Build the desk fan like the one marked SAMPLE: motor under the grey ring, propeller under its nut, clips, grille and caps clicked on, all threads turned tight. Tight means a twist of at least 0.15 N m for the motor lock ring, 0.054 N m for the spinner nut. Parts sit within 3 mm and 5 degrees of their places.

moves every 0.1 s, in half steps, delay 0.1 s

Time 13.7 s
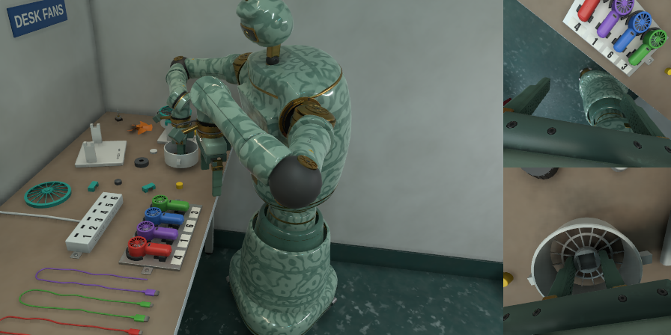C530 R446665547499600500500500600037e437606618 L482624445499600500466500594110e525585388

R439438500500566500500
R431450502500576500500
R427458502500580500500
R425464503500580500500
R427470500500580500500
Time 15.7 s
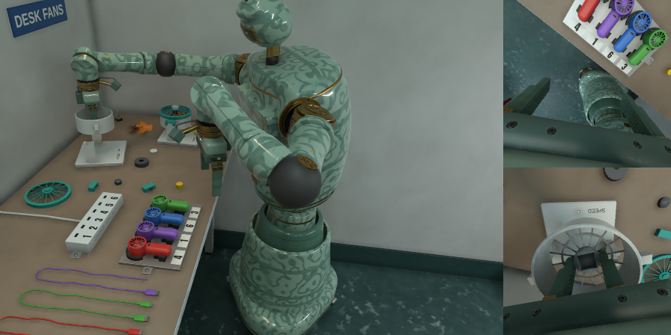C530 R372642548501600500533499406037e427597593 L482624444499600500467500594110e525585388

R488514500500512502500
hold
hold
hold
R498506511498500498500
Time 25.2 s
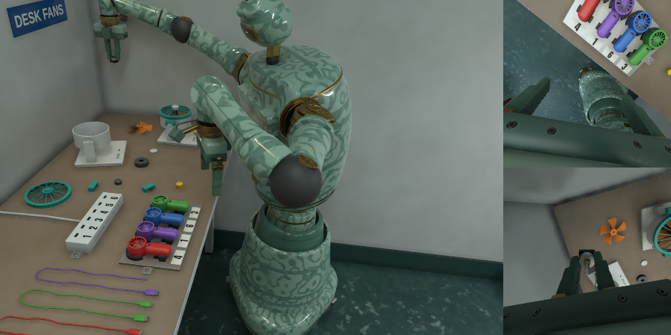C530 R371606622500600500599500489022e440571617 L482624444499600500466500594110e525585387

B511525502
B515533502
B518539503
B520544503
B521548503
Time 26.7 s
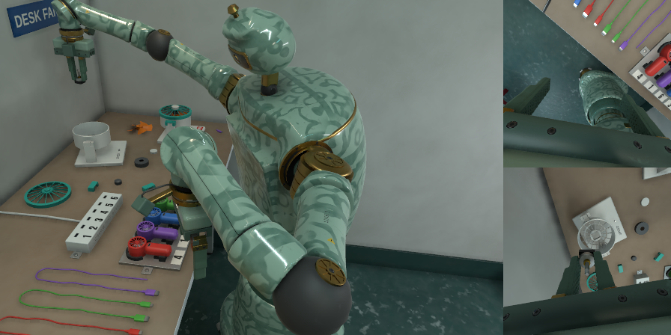C530 R363605557500600500600500492022e433571555 L480624381499600500464499593110e524585327

hold
hold
hold
hold
hold
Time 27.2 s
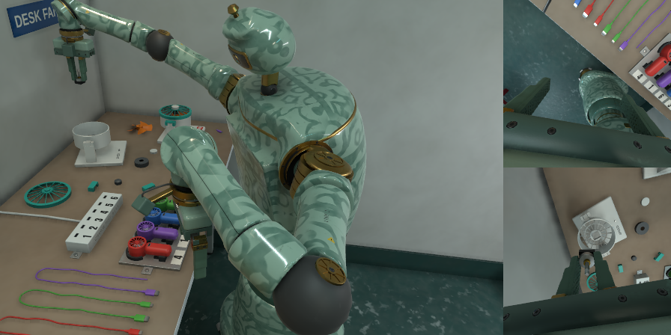C530 R363605557500600500600500492022e433571554 L480624382499600500464500593110e525585327

R504514497500492500500
R507534493500484500500
R510554490500474500500
R512570486498466500500
R513586484498460500500
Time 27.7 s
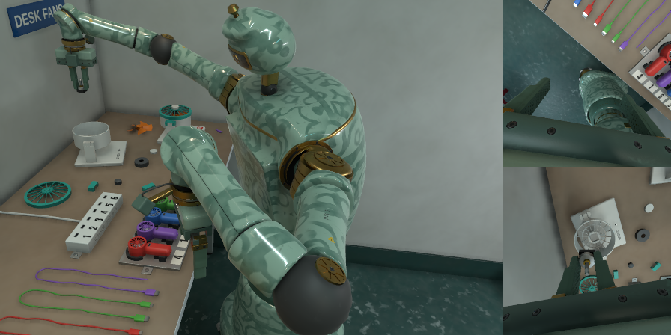C530 R365616555500600500600500510022e435578561 L480624382499600500464500593110e525585327

R515594483500458500500
R515590483500464498500
R512578486498470498500
R509558490498480500500
R506540497498490502500
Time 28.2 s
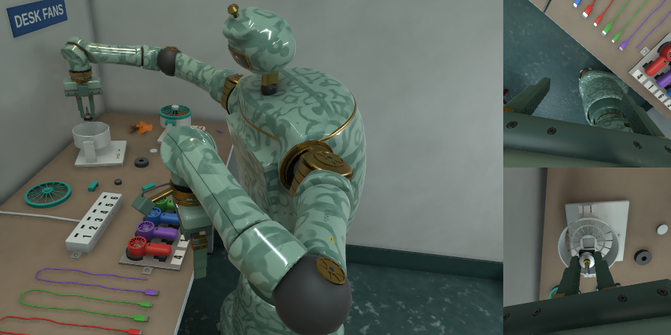C530 R368637552500600500593500538022e438587566 L480624382499600500464500593110e525585327

R504520497500496500500
hold
R500498500
hold
R502502502
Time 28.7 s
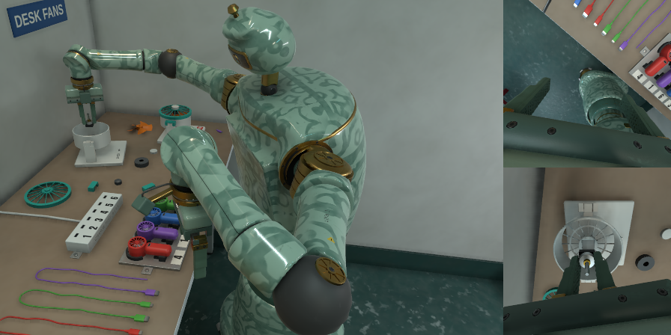C530 R368641551500600500591500541022e438589567 L480624382499600500464500593110e525585327

R502520500
R502540500
R502548498
R504546497498500498500
R504534499
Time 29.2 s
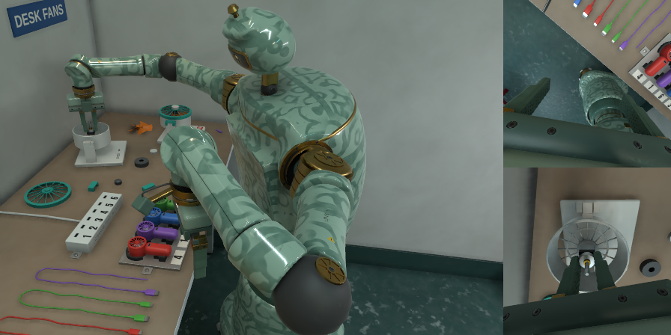C530 R369651551501600500591499541022e438593567 L480624382499600500464500593110e524585327

R502526500
R502520500
R500518500
R500510500
hold
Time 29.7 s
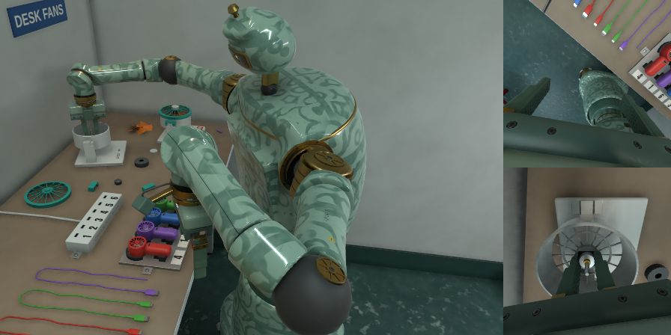C530 R369655551501600499591500540022e438595567 L480624382499600500464500593110e525585327

hold
R500500500
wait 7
R500498500500500500516
hold
hold
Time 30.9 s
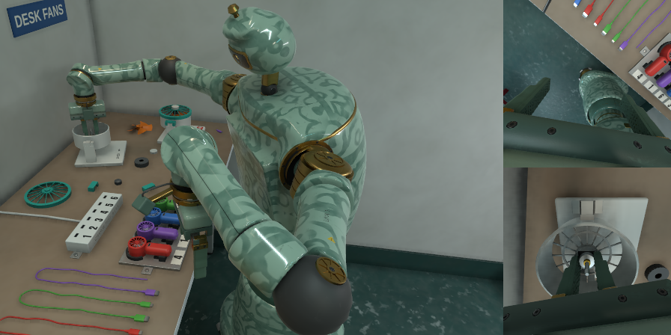C530 R369655551501600499591499541037e438595567 L480624382499600500464500593110e524585327

hold
hold
R502488502
R502468502
R508440499
R515414495500500502507
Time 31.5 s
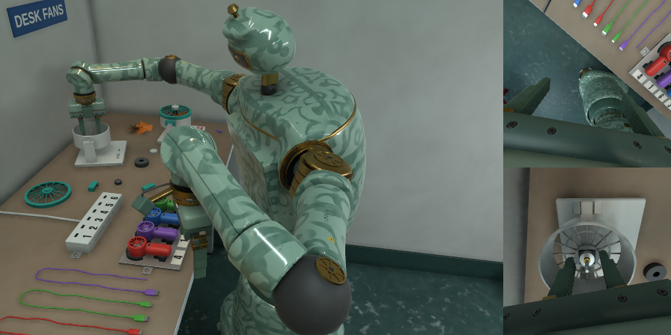C530 R369653551501600499591499540038e438593567 L480624382499600500464500593110e524585327

R545424488
R583458478502498500506
R609496471
R616520466500498500506
R612540467
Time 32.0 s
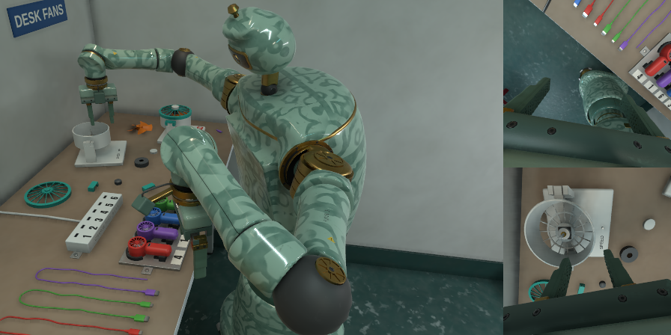C530 R387640546500600501591500541057e452591580 L480624382499600500464500593110e524585327

R610554467498500498503
R595566472
R575576477
R550572485
R529556491
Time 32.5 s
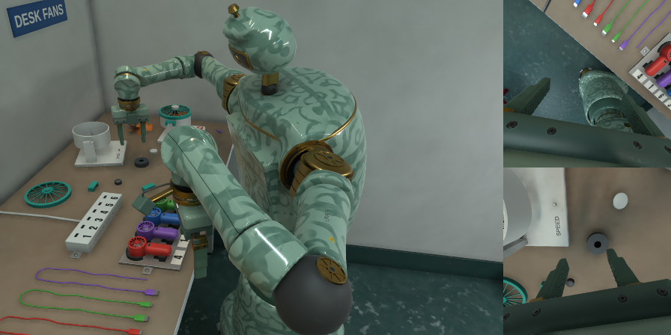C530 R409654539499600500591500542060e463594586 L480624382499600500464500593110e525585327

R511534496
R504514499500498500500
hold
hold
R500500502
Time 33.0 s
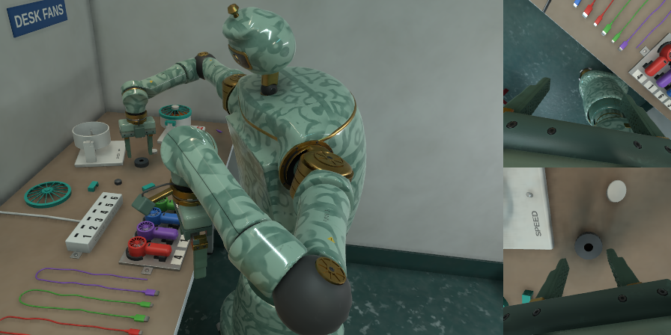C530 R413662538500600500591500542060e464595587 L480624382499600500464500593110e524585327

R501514506
R501530508
R501534508
R501532506498500500500
R501526504
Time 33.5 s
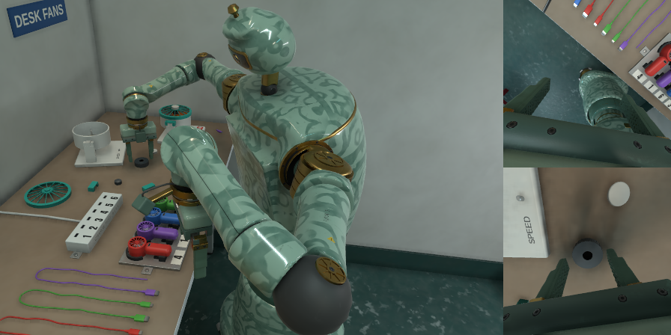C530 R413669540500600500591500542060e464595587 L480624382499600500464500593110e525585327

R502522502
hold
R500504500
hold
R502498500500500500478
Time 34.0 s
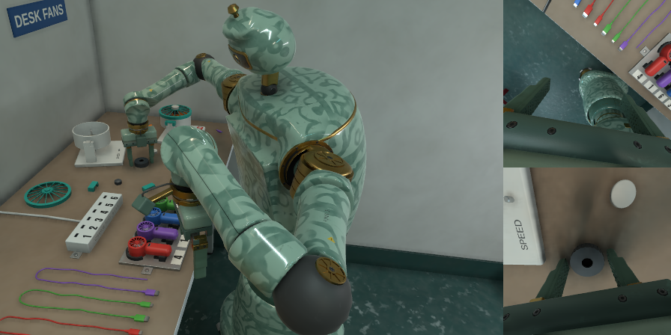C530 R413672540500600500591500542060e463596587 L480624382499600500464500593110e525585327

R502498500
hold
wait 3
R500478502
R498452502
R490426504500498500500
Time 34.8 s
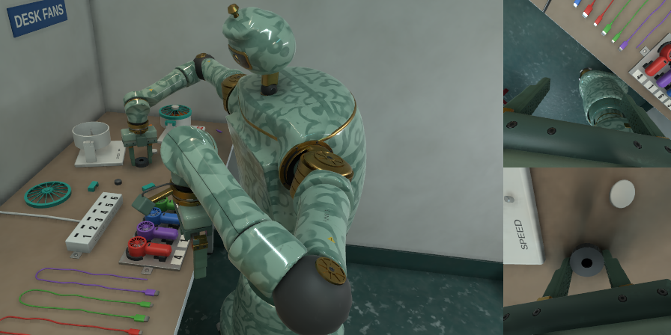C530 R413671540500600500591500542047e464595587 L480624382499600500464500593110e524585327

R477410506502496500500
R455404512502492500500
R438410517502490500500
R419422522500486500500
R405434524500484500500e440484468
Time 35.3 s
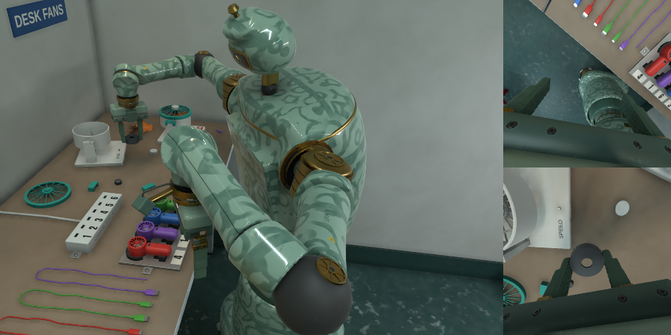C530 R404648542500600500588500547047e461593586 L480624382499600500464500593110e524585327

R399454525502484500500e436480458
R393468528502482502500e433480451
R397490528502482502500
R411508523503484504500
R438524517503490504500
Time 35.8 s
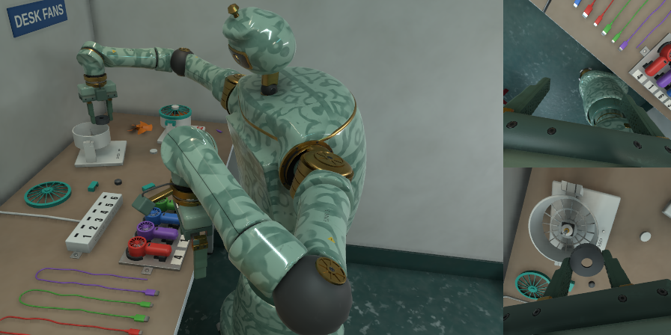C530 R376638549501600499579500561047e442589571 L480624382499600500464500593110e524585327

R467530510500494502500
R489522504500498502500
hold
R500502502
hold
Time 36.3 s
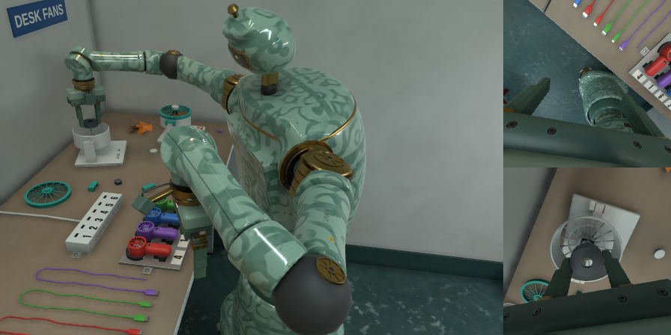C530 R369642551500600500577501564047e439590568 L480624382499600500464500593110e525585327

hold
R500516500
R500534500500500498500
R500542498
R500540498500500498500
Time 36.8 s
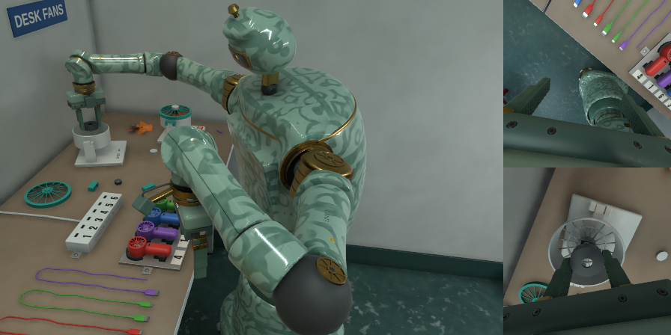C530 R369647551501600500577500564047e438592568 L480624382499600500464500593110e524585327

R500532500
R500522500
R502518500
R502516500
hold
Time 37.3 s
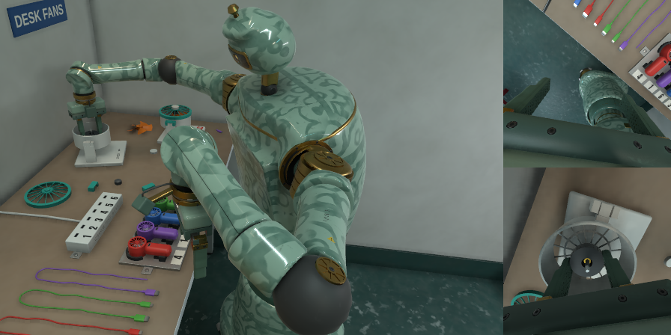C530 R369655551501600500577499564047e438595567 L480624382499600500464500593110e524585327

R500504500
hold
hold
R500504500500546500500
R500502500500590498500
R500502500502608498500
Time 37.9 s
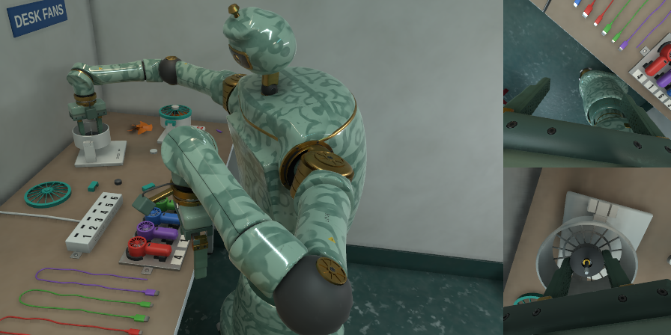C530 R369655551501600500589500545047e438595567 L480624382499600500464500593110e525585327

R500502500502610500500
R500502500500612500500
R500502500500612500500
R500502500500612498500
R500502500500612498500
